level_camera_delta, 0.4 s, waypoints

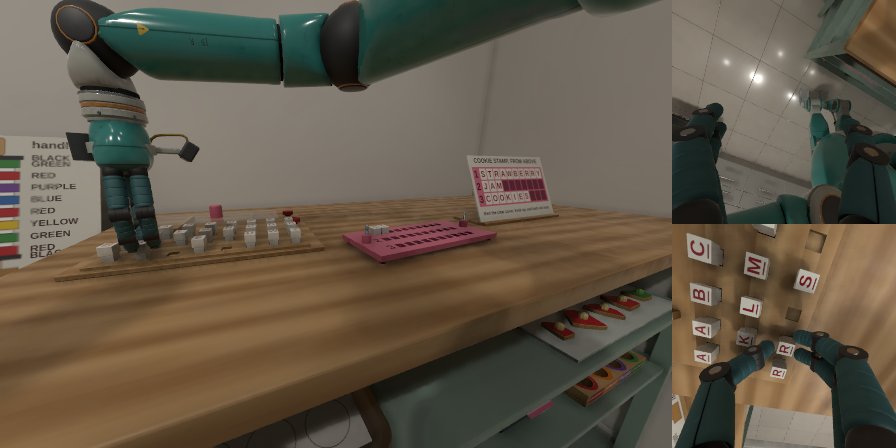R -272 93 302, 0 100 0, 59 0 -80, 20, tips 0 -19 145, 12 18 146, -12 19 146. L -368 -123 -198, 0 100 0, 70 0 72, 126, tips 0 75 145, 12 -74 147, -12 -74 147. Base. Head -46 14. Camera 135, 0 24 97, 100 0 0

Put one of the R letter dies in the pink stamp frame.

R500496500500500500491t500506499i500496500m500496500 L500500500
